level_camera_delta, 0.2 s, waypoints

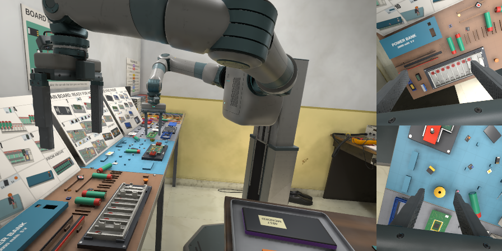R -176 303 1120, 1 100 0, -99 0 -17, 60. L -244 137 450, 1 100 0, 28 0 96, 128. Base. Camera 352, 2 21 98, 100 -7 0

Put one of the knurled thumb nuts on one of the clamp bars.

R499510501500500501500 L500500500 B500500500
